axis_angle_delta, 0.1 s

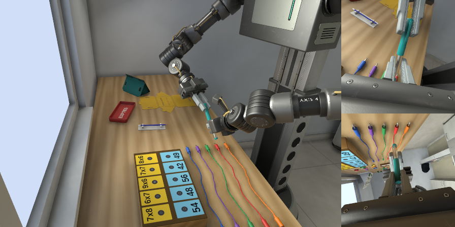R 441 47 910, -10 88 -47, -100 -9 3, 13. L 436 93 853, -10 -80 -59, -99 3 13, 13. Base. Camera 935 707 1323, -41 -78 -48, -89 45 3

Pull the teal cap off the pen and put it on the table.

right position: 0.1 -0.5 0.6; rotation: -0.34 -0.47 -0.82 0.1; gripper: 0.0
left position: 0.0 0.1 0.0; rotation: 0.53 0.40 0.75 0.1; gripper: 0.0
base: 0.0 0.0 0.0
